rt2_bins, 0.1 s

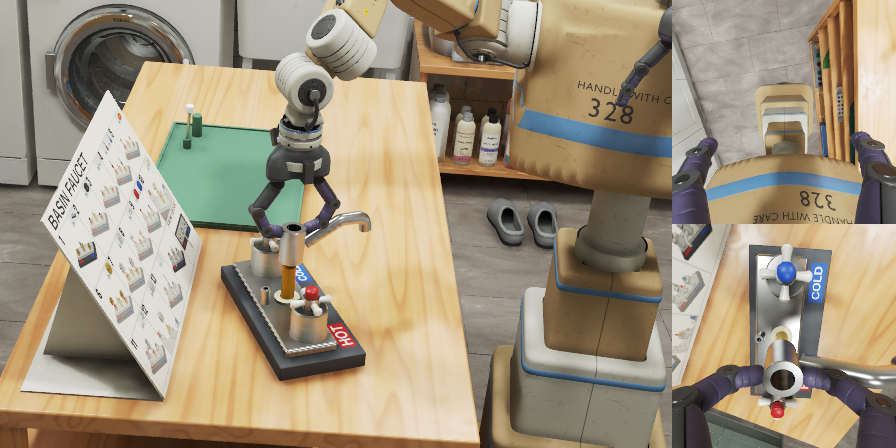R 423 -522 1009, 0 0 -100, -52 86 0, 29, tips 0 -24 130, 0 22 130. L 284 -8 1226, 0 0 -100, 0 -100 0, 126, tips 0 75 146, 0 -74 147. Base. Camera 1813 -330 1810, -87 -8 -48, -14 99 8

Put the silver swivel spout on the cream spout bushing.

0 128 128 128 129 128 126 226 128 128 128 128 128 128 128 128 128 128 128 128 0 128 128 128 128 128 128 128 128 128
